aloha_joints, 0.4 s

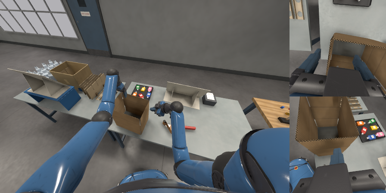R joints 6 4 124 33 -94 -57, 527 -138 299, 52 50 -70, 82 -51 24, 0. L joints -9 53 57 2 -105 -21, 714 101 316, 8 -5 -100, -52 -85 0, 94. Torso joints 745. Base. Head -9 47. Camera 110 -13 911, 67 -11 -73, -16 -99 0
[-0.166, 0.930, 0.997, 0.040, -1.835, -0.373, 1.00, 0.099, 0.062, 2.171, 0.579, -1.633, -0.990, 0.00, 0.745, 0.000, 0.000, 0.000, -0.160, 0.822]

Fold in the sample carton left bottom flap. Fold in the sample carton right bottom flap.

[-0.165, 0.933, 0.994, 0.040, -1.833, -0.373, 1.00, 0.095, 0.035, 2.122, 0.576, -1.633, -0.987, 0.00, 0.745, 0.000, 0.000, 0.000, -0.160, 0.822]
